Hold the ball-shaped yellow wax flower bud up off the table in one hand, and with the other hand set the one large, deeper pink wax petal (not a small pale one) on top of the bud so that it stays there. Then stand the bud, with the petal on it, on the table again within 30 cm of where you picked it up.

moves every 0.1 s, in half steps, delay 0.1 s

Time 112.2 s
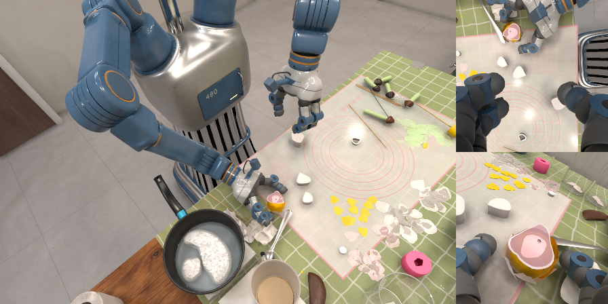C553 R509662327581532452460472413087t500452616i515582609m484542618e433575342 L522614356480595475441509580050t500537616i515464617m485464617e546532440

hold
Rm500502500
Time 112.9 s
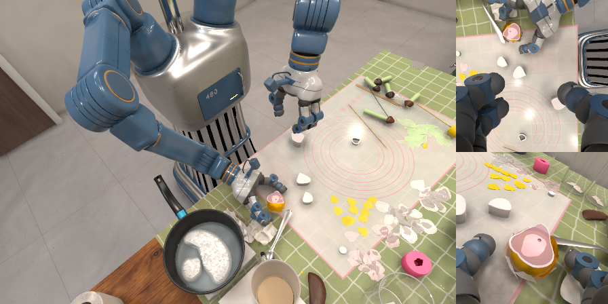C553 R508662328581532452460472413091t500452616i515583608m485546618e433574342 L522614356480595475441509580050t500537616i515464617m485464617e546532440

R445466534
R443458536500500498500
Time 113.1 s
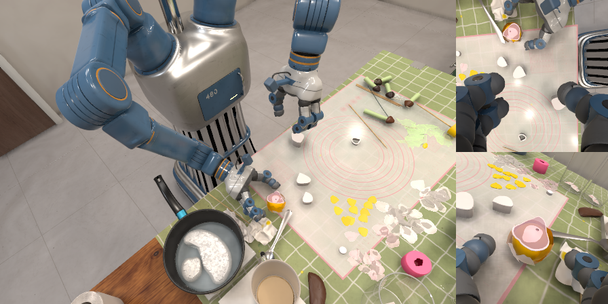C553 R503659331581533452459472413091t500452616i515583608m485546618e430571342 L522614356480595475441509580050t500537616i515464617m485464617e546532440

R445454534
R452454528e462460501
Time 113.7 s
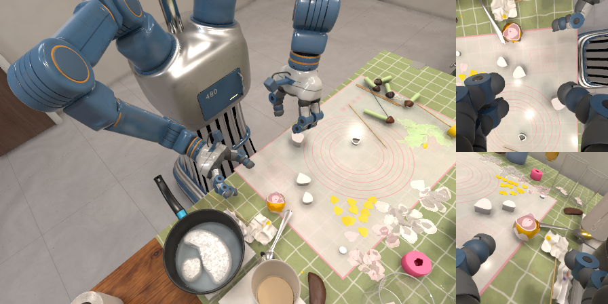C553 R487645340581532452459473413091t500452616i515583608m485546618e419559342 L522614356480595475441509580050t500537616i515464617m485464617e546532440

R498494502
hold
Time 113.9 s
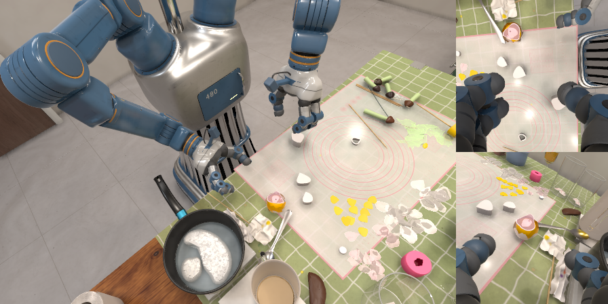C553 R486644341581532452459473413091t500452616i515583608m485546618e418557342 L522614356480595475441509580050t500537616i515464617m485464617e546532440

R500500500
hold
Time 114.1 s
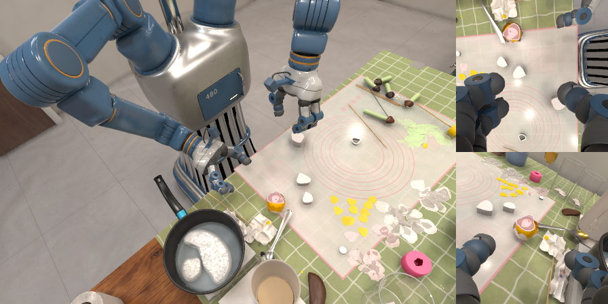C553 R486643341581532452459473413091t500452616i515583608m485546618e418557342 L522614356480595475441509580050t500537616i515464617m485464617e546532440

hold
hold
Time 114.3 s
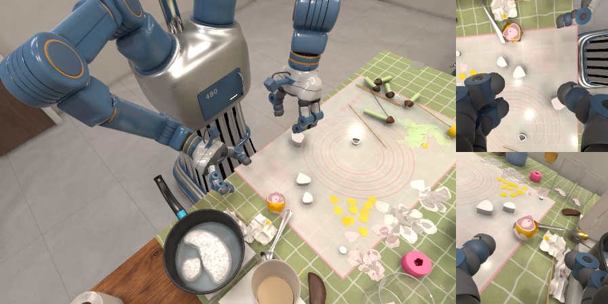C553 R486644341581532452459473413091t500452616i515583608m485546618e418557342 L522614356480595475441509580050t500537616i515464617m485464617e546532440

R500500500
hold
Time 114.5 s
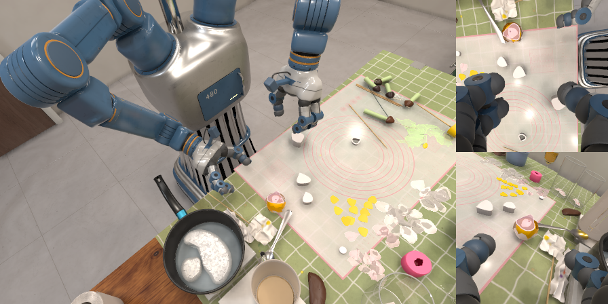C553 R486644341581532452459473413091t500452616i515583608m485546618e418557342 L522614356480595475441509580050t500537616i515464617m485464617e546532440

hold
hold
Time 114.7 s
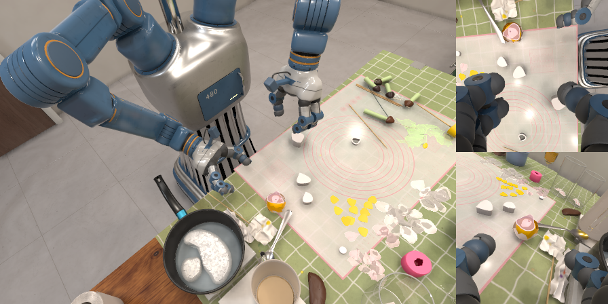C553 R486644341581532452459473413091t500452616i515583608m485546618e418557342 L522614356480595475441509580050t500537616i515464617m485464617e546532440

hold
hold
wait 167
done
